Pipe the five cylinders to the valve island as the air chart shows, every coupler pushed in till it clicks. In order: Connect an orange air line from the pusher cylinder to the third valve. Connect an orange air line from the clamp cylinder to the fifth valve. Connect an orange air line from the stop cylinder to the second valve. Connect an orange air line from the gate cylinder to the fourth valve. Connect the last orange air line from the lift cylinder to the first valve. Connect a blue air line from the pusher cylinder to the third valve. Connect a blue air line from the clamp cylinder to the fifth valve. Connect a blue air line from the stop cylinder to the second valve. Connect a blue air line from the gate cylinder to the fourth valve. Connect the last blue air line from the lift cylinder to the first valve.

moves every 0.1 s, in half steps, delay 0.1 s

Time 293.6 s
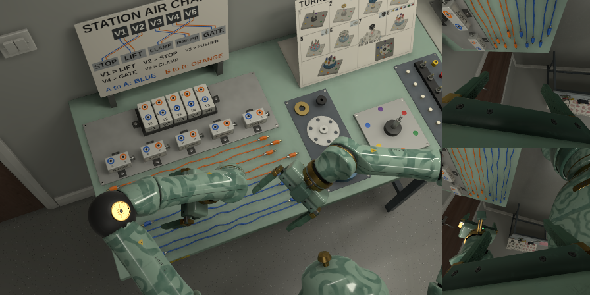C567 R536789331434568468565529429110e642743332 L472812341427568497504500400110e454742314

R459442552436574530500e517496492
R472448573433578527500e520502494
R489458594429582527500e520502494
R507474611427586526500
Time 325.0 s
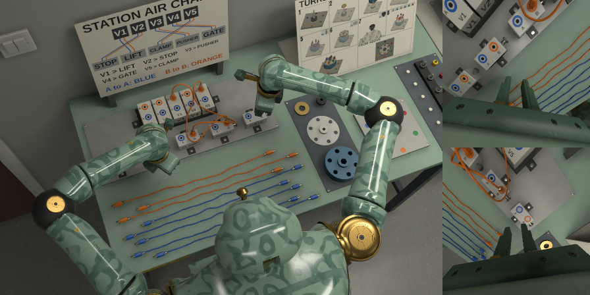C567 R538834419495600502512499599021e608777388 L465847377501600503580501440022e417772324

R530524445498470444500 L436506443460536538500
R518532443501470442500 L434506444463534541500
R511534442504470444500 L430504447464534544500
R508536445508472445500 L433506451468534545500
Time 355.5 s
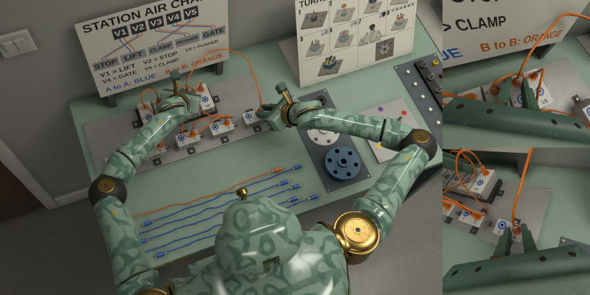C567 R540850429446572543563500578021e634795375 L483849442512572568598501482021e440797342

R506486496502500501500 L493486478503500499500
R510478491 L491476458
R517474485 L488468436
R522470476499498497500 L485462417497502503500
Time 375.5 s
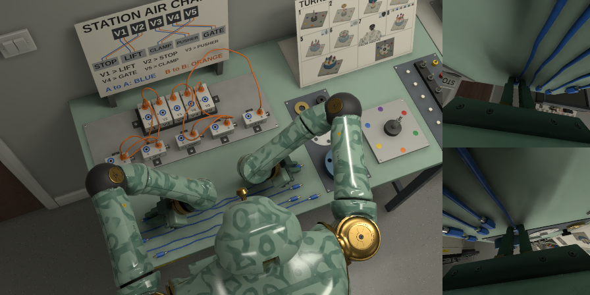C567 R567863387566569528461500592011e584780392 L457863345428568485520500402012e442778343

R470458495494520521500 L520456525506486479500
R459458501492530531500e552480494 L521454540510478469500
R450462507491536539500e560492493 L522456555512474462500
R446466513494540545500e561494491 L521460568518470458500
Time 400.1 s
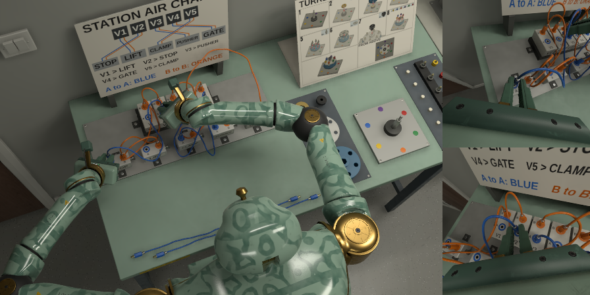C567 R465841425446572544563501578011e566796391 L428847386511573567599500484012e394794283

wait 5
L503498499
hold
hold
hold
R501502498 L501504498
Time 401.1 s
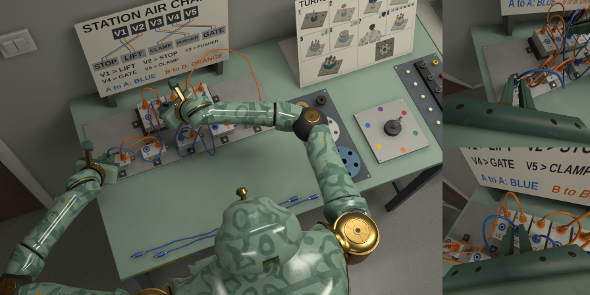C567 R465841425446572543563501578011e566796391 L428847386511574567599500484012e394794283

R501506498 L501508498
R501508498 L500508500
R500508500 L500508500
R501510498 L501510498
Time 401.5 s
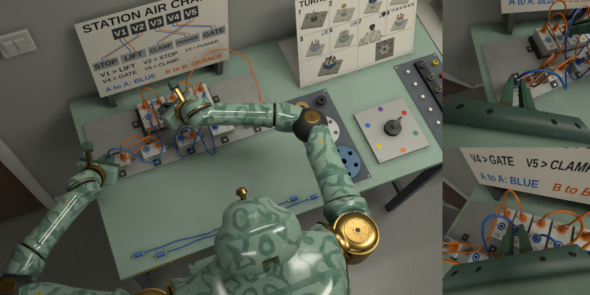C567 R465843425446572544563501578011e566797390 L428849386511573567599500484012e394794283

R501510498 L501510498
R501510498 L503510499
R500510500 L502510501e500498504
R502510501
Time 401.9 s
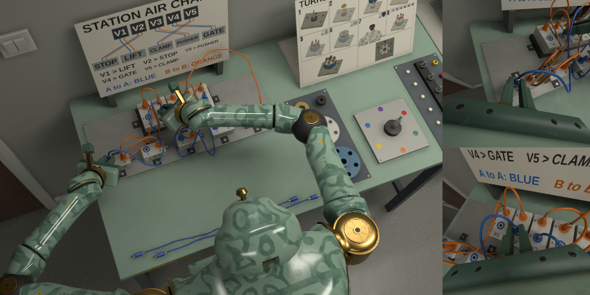C567 R465844425445572544563501578011e566798390 L428851386510573567599501484012e395795283

L502506501
R500506500498500499500
hold
L502506501
R502510501 L502512501
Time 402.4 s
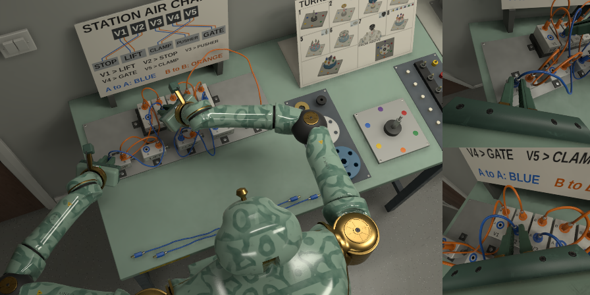C567 R465845425445571544563501578011e566799390 L428851386510573567599501484012e395795284

R502518501 L502518501
R500526500 L502524501
R500530500 L502530501
R500528500 L502528501496500499500
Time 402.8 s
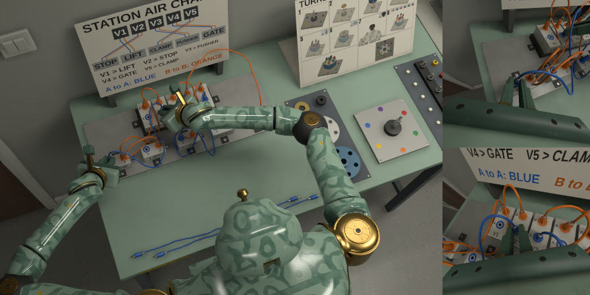C567 R465846425444570544563501578011e566800390 L428852386510572568599501484012e395795284

R500518500 L502520501
R500508500 L502510501
R500498500 L502498501
R500494500 L503496499
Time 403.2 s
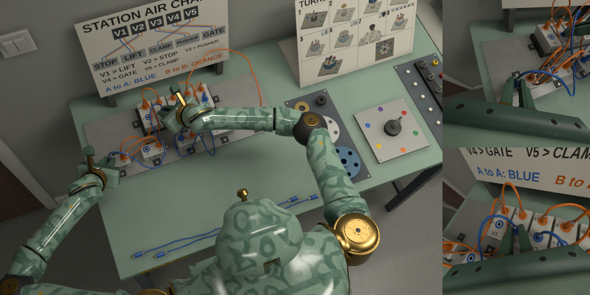C567 R465847425445571544563501577011e566801390 L428853386510572569599501484012e395796283

hold
hold
R501494498502500501510 L503496499500500500510
hold
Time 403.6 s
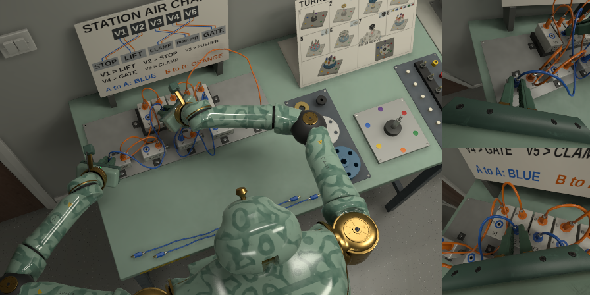C567 R465847425446572543563501578011e566800390 L428853386510573567599501484012e395795284

hold
hold
R505500498 L499498497
R514492491 L498492493
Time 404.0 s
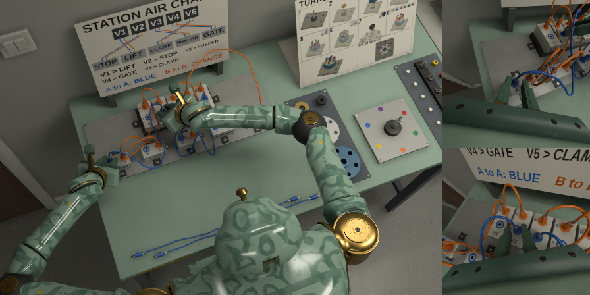C567 R465846425446572543563501578021e566800390 L428853386510573567599501484022e395795284

R528480478 L499484485
R543468465498500499500 L497474473
R560458450495496496500 L498470461495504502500
R574454436492492488500 L504470450486510503500
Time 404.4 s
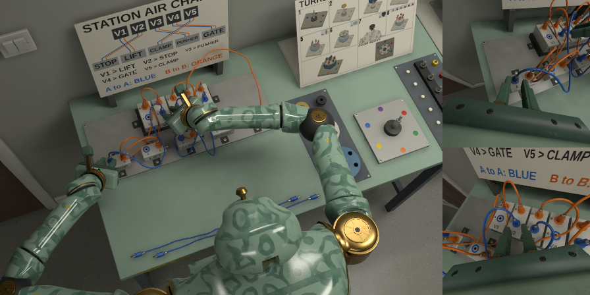C567 R471842421446572543563501578021e573798392 L428849383510573567599500484022e394794280

R583460429484484479500e564442505 L514476441476516506500
R588474427480476469500 L523488434464524510500
R593490424476472461500 L532500429456530515500
R598504424473468453500 L539510425450534517500
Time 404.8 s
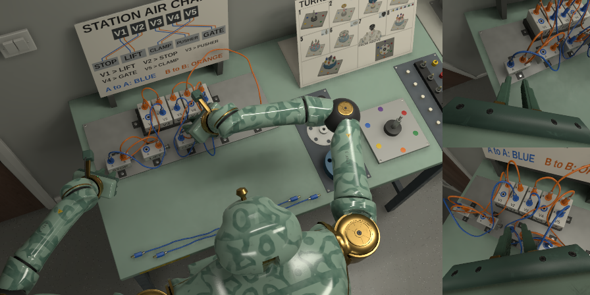C567 R488834406452582531554500584021e586787393 L430844370514584553596501473022e393789275

R601514425475464448500 L542514424449534521500e508470552
R603522428478464446500 L540514423449534526500e510466562
R605524429482466446500 L539512421452536529500e518464571
R606526431485464445500 L538512423454536531500e522466577
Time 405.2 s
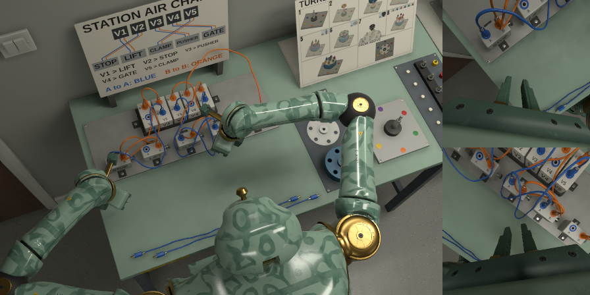C567 R509837391480598508531499595021e592779392 L438846354508598517587501450022e395784284

R605522433489464444497 L535508426455534534500
R606522436492466443500 L533508425457536539500
R605520438496466443500 L532506427461536541500
R605518438501466442500 L532504429462534543500
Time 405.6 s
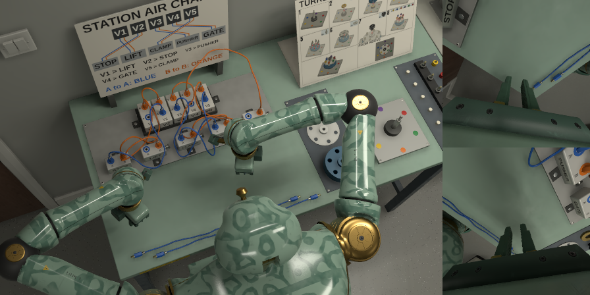C567 R531842376518598500505499600018e591773391 L446848338484598486570501429022e401776302

R601520443504466444500 L528506432466534545500
R595522449506466445500 L524510438470534544500
R579526457508470452500 L519514451476530540500
R559528469508478462500e423522494 L515520465481522531500
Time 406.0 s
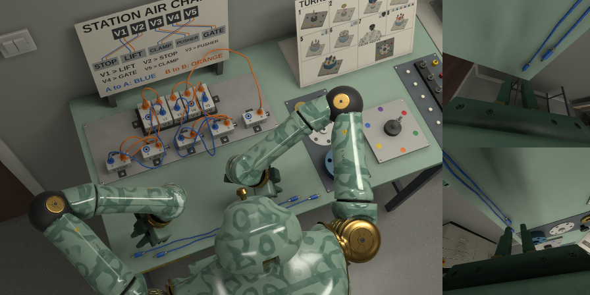C567 R553848364554583512479499598018e578768390 L452850324449582472549501413022e419768325

R538528480506484474500 L510524478488514521500
R520524488503492486500 L506524490494508510500
R507518494502496494500 L502518494498504506500
R501510496
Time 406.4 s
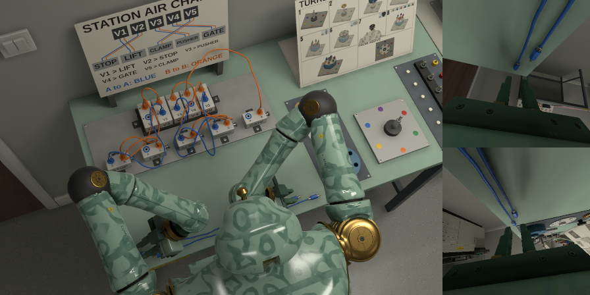C567 R562854360568570524467500594018e565772389 L455855319432568473538500407022e435772338

L501502498
hold
R500500500
hold
hold
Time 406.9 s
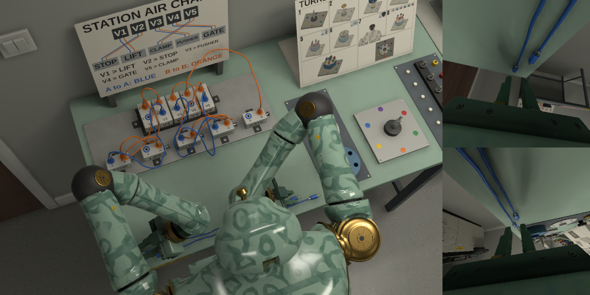C567 R562855359568569524467500594018e564774389 L455856319431568473537500407022e436773339

hold
R514510508498498499500
R528522517498496499500 L500500500
R523526513500496500500
R507524503
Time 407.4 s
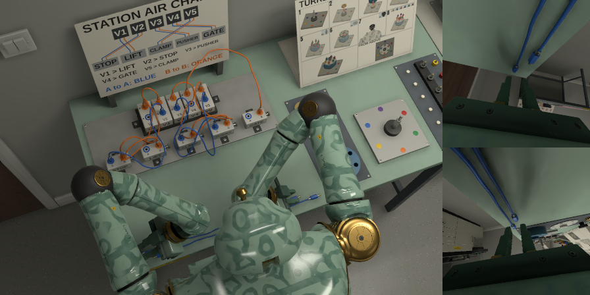C567 R565858361568569525465501594018e567776390 L455856319432568473537500407022e436773339

R498516499
R497510501
R497504507
R494500515e510506502
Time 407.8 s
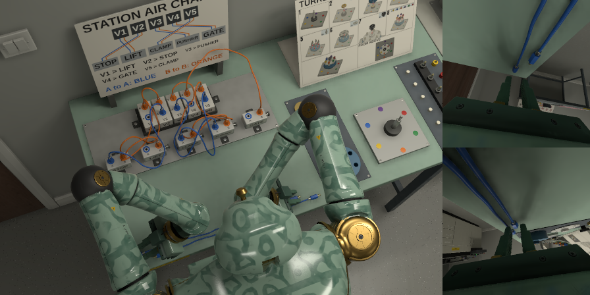C567 R566862362568569525464500593018e567779390 L455856319432568473537500407022e436773339

R493500519
R494500517
R489502506
R487502495
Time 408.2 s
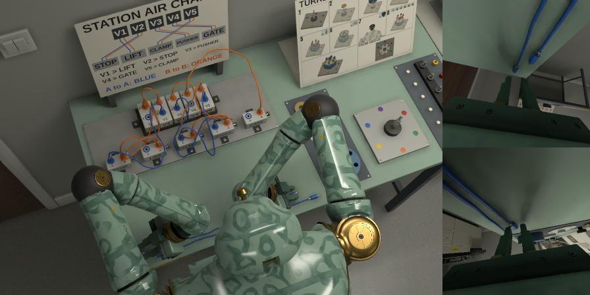C567 R564862366568569525465500594018e570780391 L455856319432568473537500407022e436773339

R490502492
hold
hold
hold
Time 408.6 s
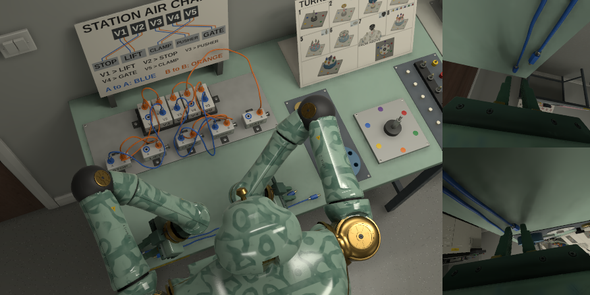C567 R562862365568569525464500593018e567780391 L455856319432568473537500407022e436773339

R497498497500476500500 L491516501500498500500
R494498493500456500500 L484530502e478534496
R494500493500464500500 L487530501501498498500
R496500499500484500500 L494526500
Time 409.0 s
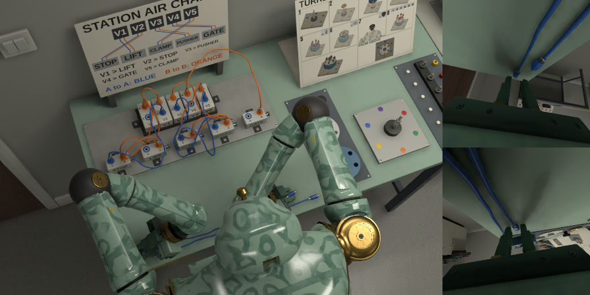C567 R562862364561569538447500585018e564781390 L453860319432568472538500408022e434776339

R500504500500496500500 L500520500
R503508499 L502514501
hold
R500502500500500500481 L501504498500500500478
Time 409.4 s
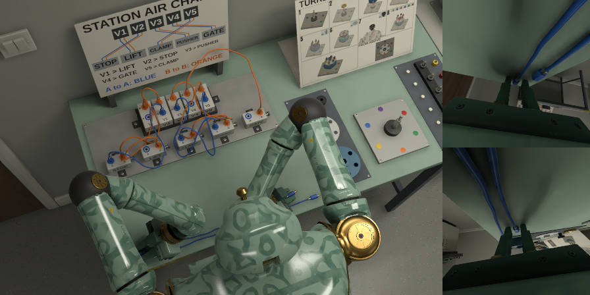C567 R562863364560569541443500582019e562781389 L452864320432568472539500408022e433781339

hold
R501502498
L500504500
hold
hold
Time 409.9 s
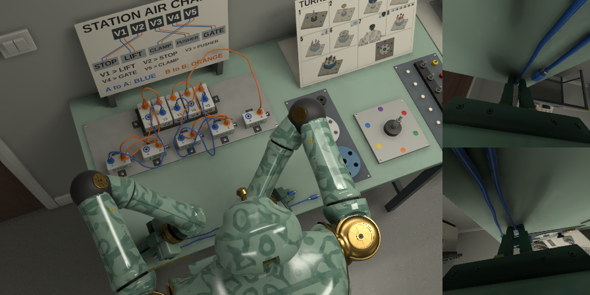C567 R561863364559569541443500582011e561781389 L452864319432567472538500408012e434781339

R497492497497504501500 L503492503501500496500
R493480495496506505500 L509480510502498494500
R488466498496512511500e539472509 L517466522504492489500
R484460502491520518500e563468509 L526458538509486482500
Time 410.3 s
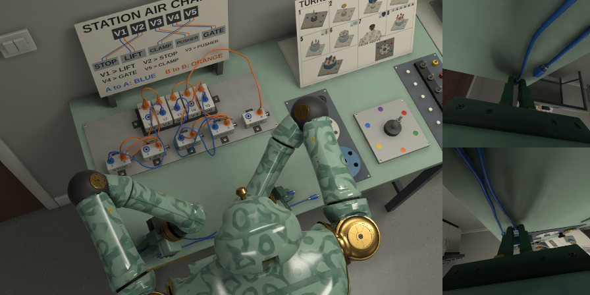C567 R560860364559571538446500584011e563779389 L454861321434570472540500408012e433779338

R480460512488530525500e592468512 L531458559514480475500
R478464524485538533500 L533460575519476469500
R479468533486542537500 L535466588522476466500
R476470540489544541500 L534470595524474464500
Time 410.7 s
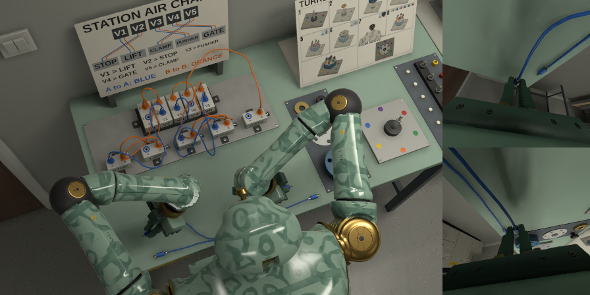C567 R556852368549586517467500595011e582774391 L460852335455585472554500416012e425772332

R474472546492546544500 L535472599528472466500
R473470548496544544500 L533472603530472467500e478520485
R474470550501544543500 L533470603531474469500e484524492
R472470551505544543500 L531470604533472470500
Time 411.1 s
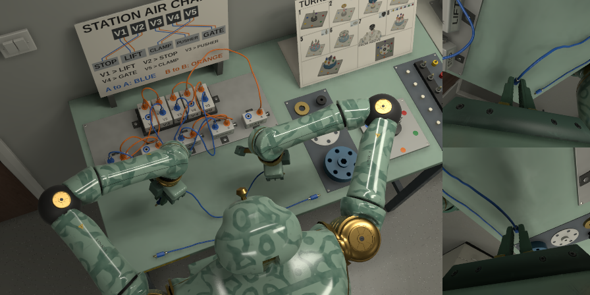C567 R550845378522598500501500600011e606774389 L468846357482597483570501429012e419773327

R471472553507544543500 L531470604535472471500
R472472556511544543500 L531470604536472473500
R473478558514544542500 L532468607537472476500
R473482560518544541500 L531468608539474476500
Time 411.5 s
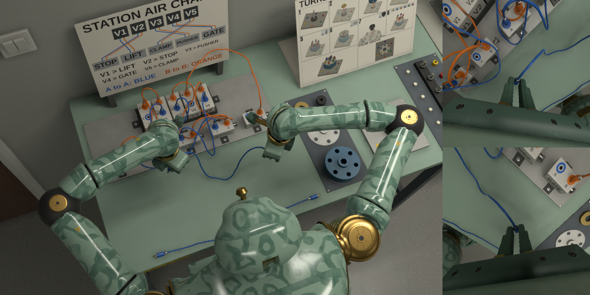C567 R544839390490599504534499594011e620778383 L474839380504600507584501445012e418777327

R473490565522544538500 L529474608540474479500
R474494567524544537500 L527480607542472480500
R473496569528544534500 L529490610543472482500
R475498570530544533500 L529498610544472485500
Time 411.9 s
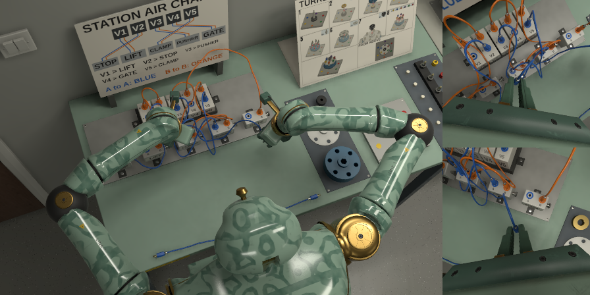C567 R538836405468591527563500577011e627783380 L480834403514592537593501463012e421781330

R477500566532540529500 L526506604541474488500
R480504559529534524500 L522512594536478490500
R481514549521526517500 L518522576528484494500
R485524539515518510500 L515530555519488496500
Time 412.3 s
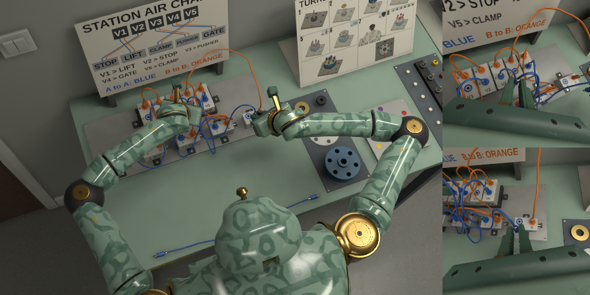C567 R534837419463576554582501557011e627788381 L484836425511578562598501481012e428789336

R488528525509510505500 L510532536511494498500
R490528515 L507528522
R493520508 L505522510
R494512504 L504514506
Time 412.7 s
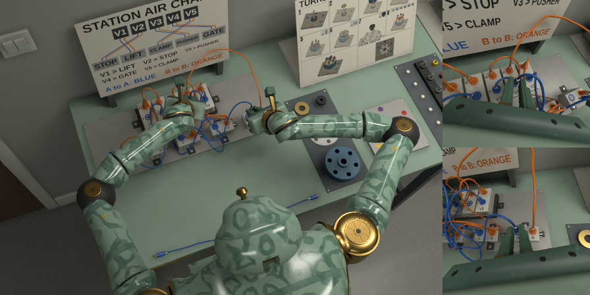C567 R532843425464572560586501551011e623793383 L486842432510573568599501484012e434795340

R497506501 L503508503
R497502501
R500500500 L502500501
hold
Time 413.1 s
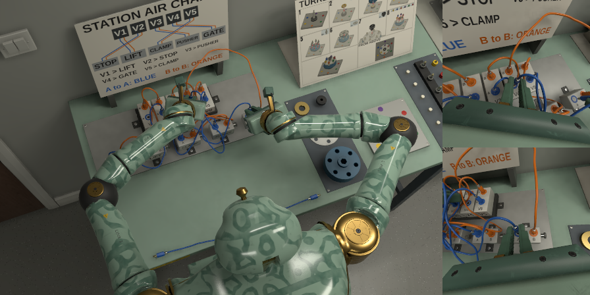C567 R531844426464572560586501551011e622794383 L486844433510573568599501484012e435796340

hold
hold
R499504497 L501504498
R499508497 L500506500
R501510498 L498508499
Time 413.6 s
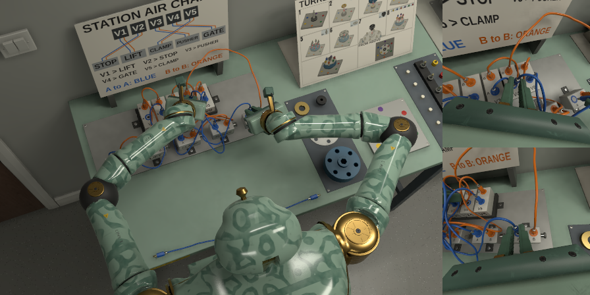C567 R531844425464572560586501551011e622794383 L486844433510573568599501484012e435797340

R501508498 L498508499
R501510498 L500510500
R500510500 L500512500
R500510500 L501514498
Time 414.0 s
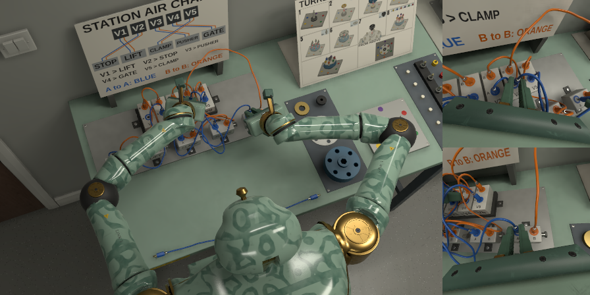C567 R531846425464572560586501551011e622795383 L486846434510573568599501484012e435798340

R500510500 L498518499
R500510500 L496518500
hold
hold
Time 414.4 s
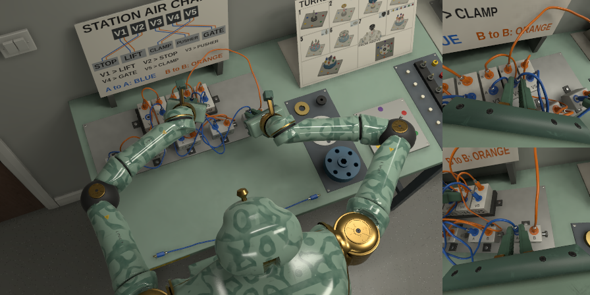C567 R531848425463571560586501551011e622796383 L487846433511572569599501484012e435799340

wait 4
L496508500
L496504500
L496502500
hold
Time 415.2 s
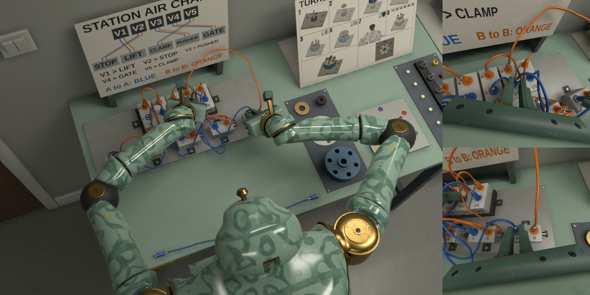C567 R531848425464571560586501551011e622796383 L487846433511572568599501484012e435799340

hold
hold
L502502501
L502504501
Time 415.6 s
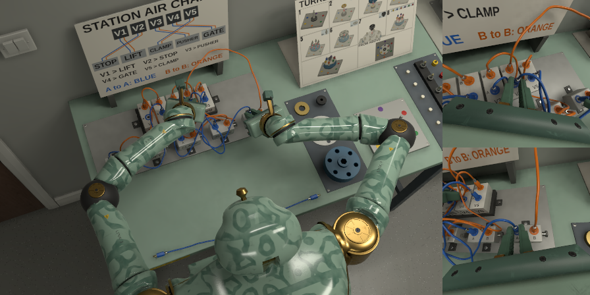C567 R531848425464571560586501551011e622796383 L486847433510573568599501484012e435799340

hold
L500506500
hold
hold
L502506501
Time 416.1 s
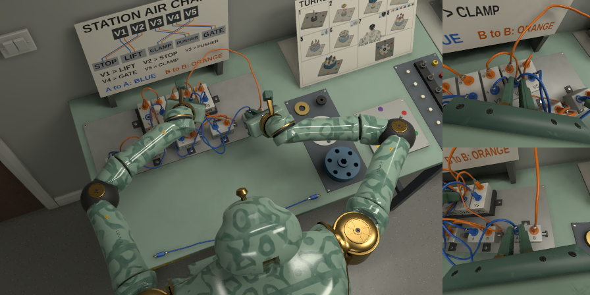C567 R531848425464571560586501551011e622796383 L486847433510573568599501484012e435799340

hold
L500506500
L502506501
hold
L501508498498498499500
hold
L501506498498498499500
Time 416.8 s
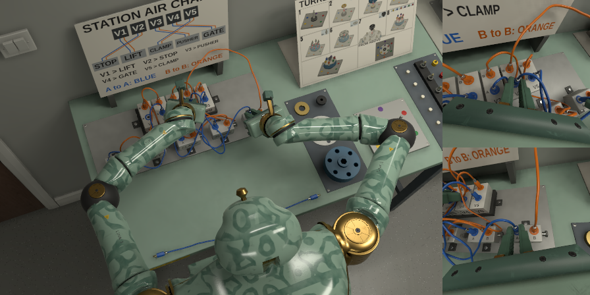C567 R531848425464571560586501551011e622796383 L486848433509572568599501485012e435799340

L500504500498498499500
L500506500498498499500
L500508500499498502500
hold
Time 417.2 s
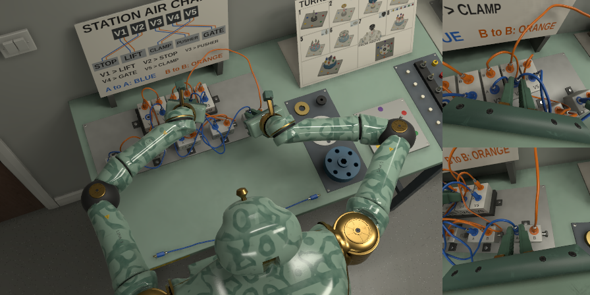C567 R531848425464571560586501551011e622796383 L486848433508572568599501487012e436799340

hold
L497508501
L500508500
L498508499
L498506499500498500500
hold
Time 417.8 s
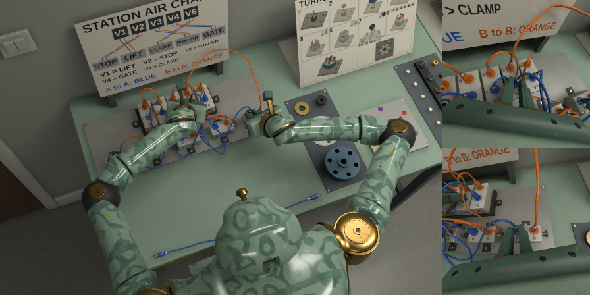C567 R531848425464571560586501551011e622796383 L486848433508572569599502487012e436799340

L498506499497498501500
L497508501
L498508499497498501500
L496508500
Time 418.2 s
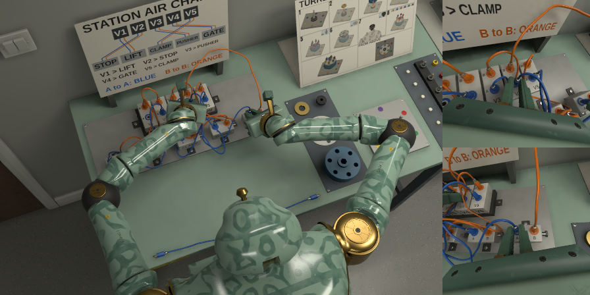C567 R531848425464571560586501551011e622796383 L486848433507572569599502488012e436800340

L494506500
L493508502
L492508503
hold
